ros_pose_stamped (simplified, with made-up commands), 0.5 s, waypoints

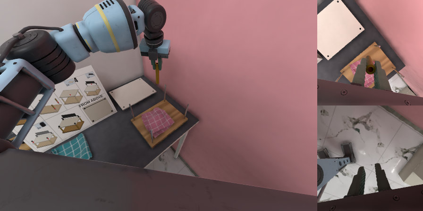R 64 -316 502, 0 -1 -100, -1 -100 1, 22. L 618 83 1101, 25 -4 -97, -9 -100 2, 17. Base. Head 8 50. Camera 144 11 1389, 64 9 -77, 14 -99 0
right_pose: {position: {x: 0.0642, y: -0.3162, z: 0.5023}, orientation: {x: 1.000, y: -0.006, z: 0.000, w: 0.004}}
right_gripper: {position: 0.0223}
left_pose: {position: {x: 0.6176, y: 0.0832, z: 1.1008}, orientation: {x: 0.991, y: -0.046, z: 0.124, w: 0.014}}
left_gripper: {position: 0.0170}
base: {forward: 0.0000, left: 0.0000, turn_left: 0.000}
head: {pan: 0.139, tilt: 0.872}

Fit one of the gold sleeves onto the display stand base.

right_pose: {position: {x: 0.0642, y: -0.3160, z: 0.5024}, orientation: {x: 1.000, y: -0.006, z: 0.000, w: 0.004}}
left_pose: {position: {x: 0.6524, y: 0.0462, z: 1.1025}, orientation: {x: 0.989, y: -0.072, z: 0.130, w: 0.015}}
left_gripper: {position: 0.0000}
base: {forward: -0.0001, left: 0.0001, turn_left: 0.000}
head: {pan: 0.139, tilt: 0.870}
